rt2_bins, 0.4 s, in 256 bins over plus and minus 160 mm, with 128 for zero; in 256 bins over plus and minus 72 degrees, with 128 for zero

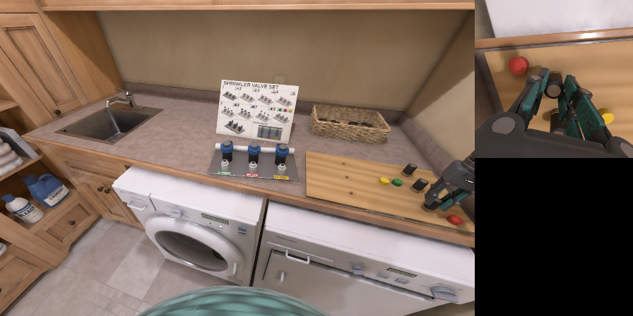R 557 -639 67, 0 1 -100, 53 85 0, 27. Base. Camera 135 7 558, 76 7 -65, 10 -100 0

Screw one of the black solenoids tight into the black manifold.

0 128 128 141 128 128 128 253 128 128 128
